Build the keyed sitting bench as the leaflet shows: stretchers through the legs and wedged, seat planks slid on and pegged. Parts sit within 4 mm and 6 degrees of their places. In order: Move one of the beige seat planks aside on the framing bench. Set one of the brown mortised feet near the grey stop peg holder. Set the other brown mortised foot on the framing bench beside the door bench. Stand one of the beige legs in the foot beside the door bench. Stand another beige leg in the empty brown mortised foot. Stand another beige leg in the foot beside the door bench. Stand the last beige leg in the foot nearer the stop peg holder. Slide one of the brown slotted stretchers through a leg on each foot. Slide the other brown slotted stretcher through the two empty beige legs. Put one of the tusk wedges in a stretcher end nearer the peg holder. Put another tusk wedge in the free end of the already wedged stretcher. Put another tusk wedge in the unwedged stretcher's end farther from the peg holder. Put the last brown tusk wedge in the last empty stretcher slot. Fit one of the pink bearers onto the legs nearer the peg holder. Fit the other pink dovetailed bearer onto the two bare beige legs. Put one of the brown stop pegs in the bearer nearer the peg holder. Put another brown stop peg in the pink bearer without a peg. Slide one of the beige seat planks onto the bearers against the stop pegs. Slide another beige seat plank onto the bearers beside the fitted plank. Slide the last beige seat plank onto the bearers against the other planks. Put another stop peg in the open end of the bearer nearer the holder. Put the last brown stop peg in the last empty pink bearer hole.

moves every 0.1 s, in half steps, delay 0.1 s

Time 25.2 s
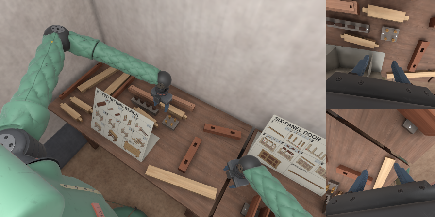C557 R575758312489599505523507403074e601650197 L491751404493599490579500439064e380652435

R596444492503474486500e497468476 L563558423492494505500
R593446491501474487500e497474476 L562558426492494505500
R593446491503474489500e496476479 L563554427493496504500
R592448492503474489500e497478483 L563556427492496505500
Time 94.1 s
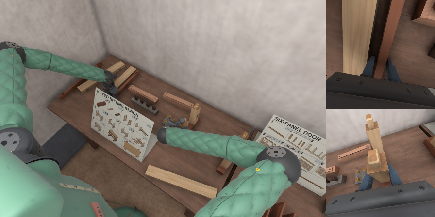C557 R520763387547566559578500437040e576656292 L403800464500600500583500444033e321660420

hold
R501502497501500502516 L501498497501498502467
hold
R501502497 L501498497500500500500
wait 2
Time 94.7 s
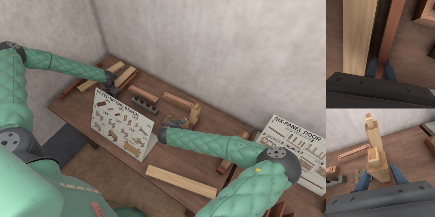C557 R520764387547566559578501437056e577656292 L403800464500600500583500445020e321660420

hold
hold
hold
R492486486e498488504 L501478497
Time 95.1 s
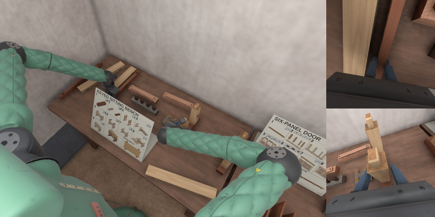C557 R520763387547566559578501437056e577656292 L403800464500600500583500445020e321660420

R481468474e498476504 L498456497500504500500
R470446460500498500500e506466494 L494438499502514499500
R466430453500494500503e511456488 L490432504502524499500
R484424475500482500500e516438476 L489440505500532500500
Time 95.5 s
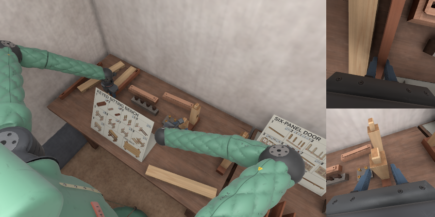C557 R516755381546566559579501438056e578648290 L402791465500600500579500439020e315655417

R508430502500470500500e522426463 L487454506500538500500
R524434520500464500500e528426450 L485462507502540499500
R528444525500462500500e526432448 L487466506502540499500
R529456527500462500500e519442455 L486470504500538500500
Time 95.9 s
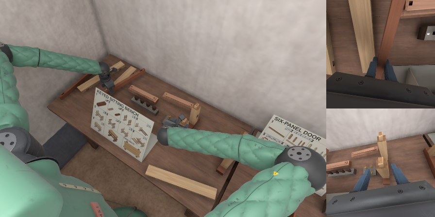C557 R517741382533566568590500456059e583633280 L399781466500600500559500419020e309654414

R528468525503462501500e515452460 L489470505500538500500
R528478525503462501500e517464459 L493472504502538499500
R526482524501462502500e512470467 L500472504502538499500
R526488524500462500500 L511474503502538499500
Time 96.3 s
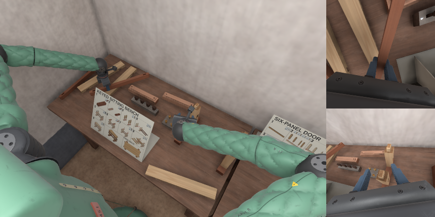C557 R523735388513565575598501483059e586624272 L397776468500600500534500406020e306653412

R526492524500460500500 L524476501502540499500
R527500521500462500500 L552486496502538499500
R527500521501462502500 L581492494500536500500
R527502521501462502500 L603498492500534500500
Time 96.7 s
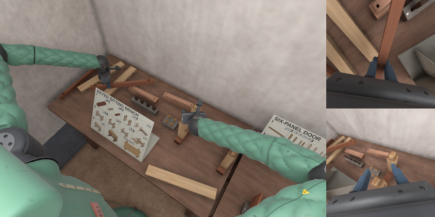C557 R529733393491565575599500511059e588620267 L405772468500600500505500400020e312653416

R527504521500462500500 L614502490501534497500
R526508519500462500500 L616504489501534497500e596500548
R526510519502462499500 L616502489502534499500
R528518518501462502500 L617500491502532499500
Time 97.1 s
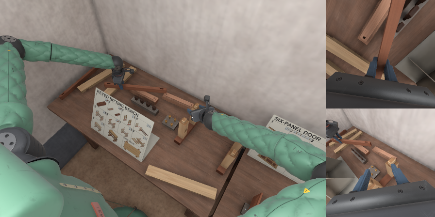C557 R534735398471565570592501538059e586619269 L428773466500600500480500402020e331653425

R526520519501464502500 L613502488499532498500
R526528519500462500500 L616502489499534498500
R527532516500464500500e494546532 L613500488502532499500e606508530
R525534513500466500500 L609502489502530499500e604508522
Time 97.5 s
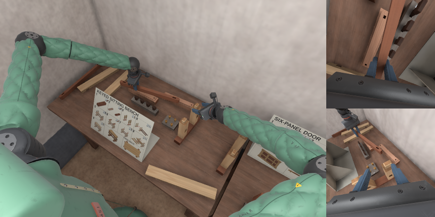C557 R540740403452565560579501562059e585625274 L453773464500600500457500410020e352654431

R522532510500470500500 L595500490501528497500e593508517
R517526508502478499500 L572500490499522498500
R510520505502486499500 L550500493499516498500
R507510503502492499500 L530498495
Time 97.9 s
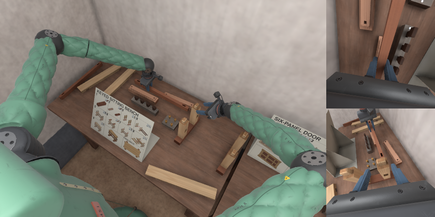C557 R545746405442565549565501576059e584633279 L471774463500600500441500419020e366655434

R502506499500494500500 L518498496502504499500
R502502499 L510498496500504500500
Re501522502
L501498497499500498500
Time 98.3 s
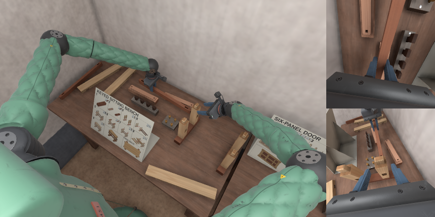C557 R545747406440565547562501578059e584635279 L474774463500600500438500422020e368656434

Le507502500
hold
hold
hold
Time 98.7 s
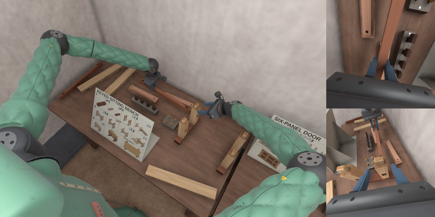C557 R545747406440565547562501578059e584635279 L474774462501600500438500421020e368656434

hold
hold
L501496497
hold
hold
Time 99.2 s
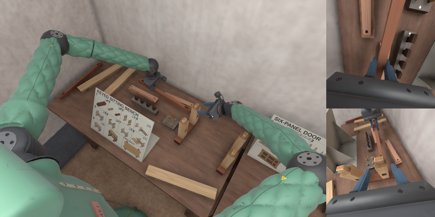C557 R545747406440565547562501578059e584635279 L474774463501600500438500421020e368656434

hold
R492512503
R483526511
R475536516
R476536518
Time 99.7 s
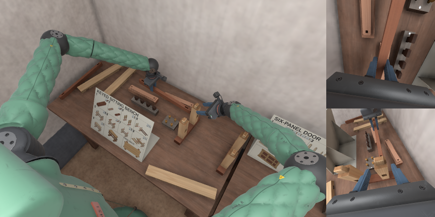C557 R544750407440565547562501578059e583637281 L474774463501600500438500421020e368656434

R478532514
R480526510
R488516507
R493510504
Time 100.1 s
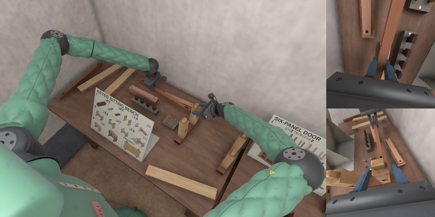C557 R539757411440565547562501578059e581644286 L475774463501600500438500421020e368656434

R497506499
R498502497501498502500
hold
R499500498500500500460
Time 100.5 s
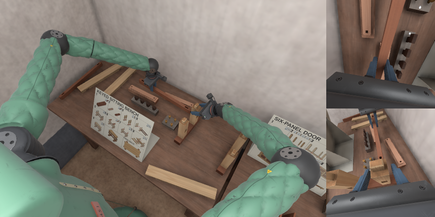C557 R538758412439564547562501579059e580645286 L475774463501600500438500421020e368656434

R501500497502500499460
R501500497502500499460
R500500496
R498498497500500500460
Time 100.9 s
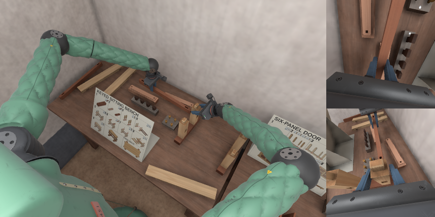C557 R538758412440564547562500579040e581645286 L474774463501600500438500421020e368656434

hold
R501498497
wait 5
L505498492
L511498488
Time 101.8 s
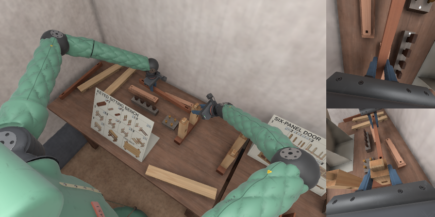C557 R538758412440564547562500579040e580645286 L475774462501600500438500421020e368656434

L515498486
L515498486
L517498482
L526498477
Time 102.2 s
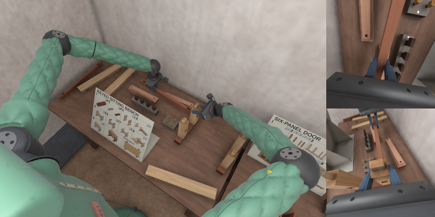C557 R538758412440564547562500578040e581645286 L478774460500600500438500422020e371656434

L541498467
L552498458e552502503
L559498451
L559496451
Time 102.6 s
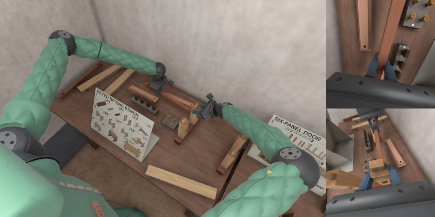C557 R538758412440564547562500579040e581645286 L488774452501600500438501422020e379656434

L557498452
R498500497 L559498451e567508498
L559498451
L563496449
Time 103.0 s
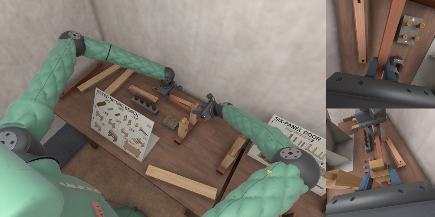C557 R538758412440564547562500579040e580645286 L501774442500600500438500422020e390657434

L561500450
L562496452e564508493
L559498451e570506492
L556498453
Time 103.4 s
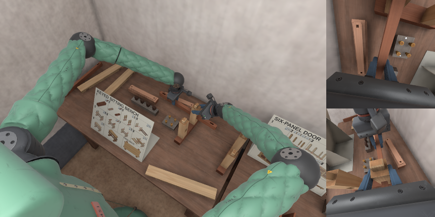C557 R538758412440564547562500578040e580645286 L513774432500600500438500422020e402658433

L545498462
L532498473
L522498482
L513498487
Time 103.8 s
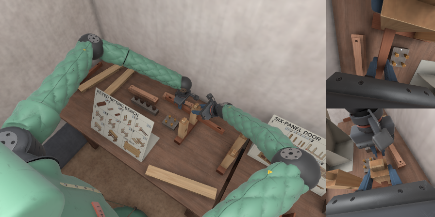C557 R538758412440564548562500578040e580645286 L521774426500600500438500422020e409659431

hold
L502500496500500500514
hold
hold
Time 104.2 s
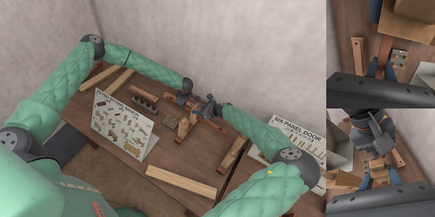C557 R538758412440564548562500578040e581645286 L522774425500600500438500422021e410659431

L499498498
hold
L489500505497500495500
L480500513491500489500
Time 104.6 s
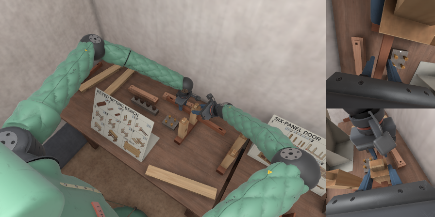C557 R538758412440564547562500579040e580645286 L521774426501600499438500422034e409660431

L464502525485500479500
L455500530479500473500e411526508
L450500536476500470500e402530505
L451500535476500470500e403534499
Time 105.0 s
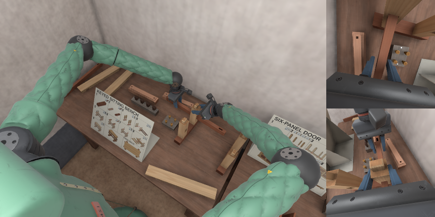C557 R538758412440564547562500579040e580645286 L513774432518597485438500422034e390664433

L450500534478500472500
L457498529481500474500
L467498523486500481500
L479500515490500487500
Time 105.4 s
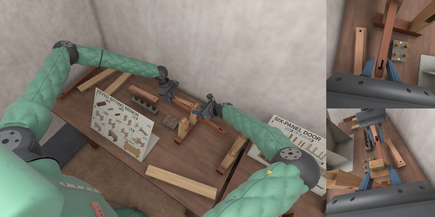C557 R538758412440564547562500578040e581645286 L504774439535589472438500422034e373670432

L488498507495500492500
L492500503497500495500
hold
hold
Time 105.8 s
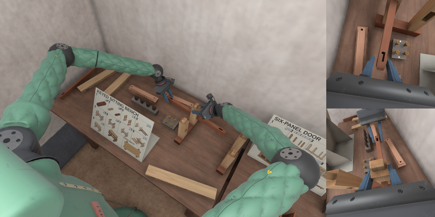C557 R538758412440564547562500579040e581645286 L502774441539587469438500422034e369672432

hold
L498500497500500500466
hold
hold
L501498497
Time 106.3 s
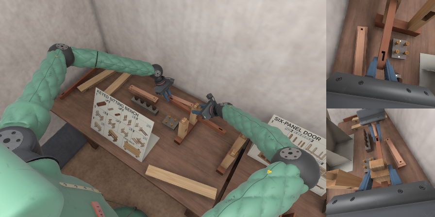C557 R538758412440564547562500579040e580645286 L502774441539587469438500422020e369672432

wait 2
L513498487
L526498477e530500503
L536500468
L540500466
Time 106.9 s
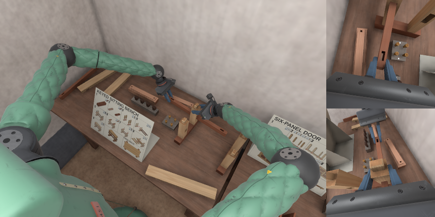C557 R538758412440564547562500579040e581645286 L505774438539587469438500422020e373672432

L538500469
L527498476
L518498484
L511498488
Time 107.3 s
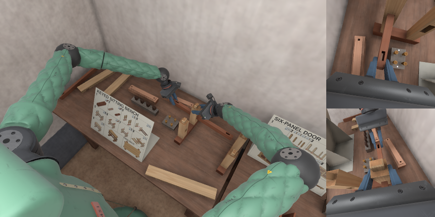C557 R538758412440564547562500579040e580645286 L512774433539587469438500422020e378673432

hold
L502500496
hold
hold
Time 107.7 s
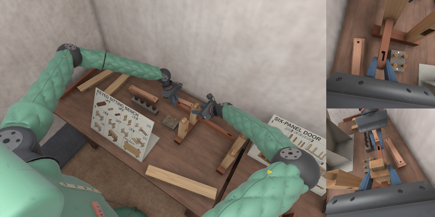C557 R538758412440564547562500578040e580645286 L513774432539587469438500422020e378673432

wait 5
L504500491500498500500
L508498486500496500500
L511498484e517496501
L512500485
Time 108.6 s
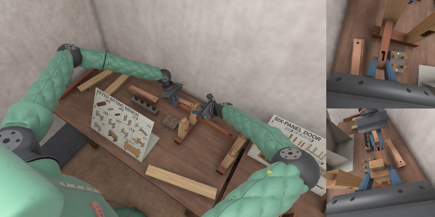C557 R538758412440564547562500579040e580645286 L514774431539587470439500421020e379672432

L514500484
L514500484
L517498482
L522500479
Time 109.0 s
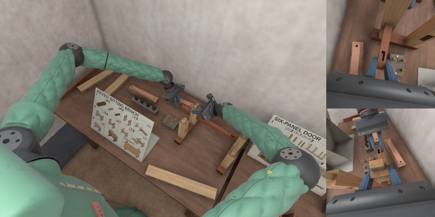C557 R538758412440564547562500579040e580645286 L517774428539587470439500421020e382672432

L529500475
L536500471
L539500468e543506497
L538500469e543504497
